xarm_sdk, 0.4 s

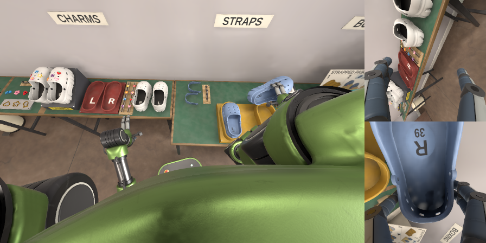R 393 -673 1006, 82 -32 -48, 55 21 81, 92, tips 0 -54 145, 12 54 147, -12 57 147. L 413 221 935, 75 0 -66, -66 0 -75, 126, tips 0 75 145, 12 -74 147, -12 -74 147. Base. Camera 89 -16 1620, 39 -10 -92, -25 -97 0
right.set_servo_cartesian([392.5, -673.4, 1005.9, 120.7, 20.6, 80.1])
right.set_gripper_position(620)
right.move_thumb(0.0, -53.5, 145.2)
right.move_index(11.5, 54.2, 146.7)
right.move_middle(-11.5, 56.7, 146.6)
left.set_servo_cartesian([413.4, 220.6, 935.1, -131.4, 0.0, -90.2])
left.set_gripper_position(850)
left.move_thumb(0.0, 75.2, 145.4)
left.move_index(11.5, -74.1, 146.5)
left.move_middle(-11.5, -74.1, 146.5)
base.move(0.0, 0.0, 0.0)

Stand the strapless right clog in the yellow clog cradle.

right.set_servo_cartesian([323.7, -675.9, 1001.3, 157.1, 33.1, 130.0])
right.set_gripper_position(522)
right.move_thumb(0.0, -23.3, 142.4)
right.move_index(11.5, 30.3, 145.8)
right.move_middle(-11.5, 30.8, 146.6)
left.set_servo_cartesian([413.5, 220.7, 935.0, -131.4, -0.1, -90.2])
base.move(0.0, -0.1, 0.0)
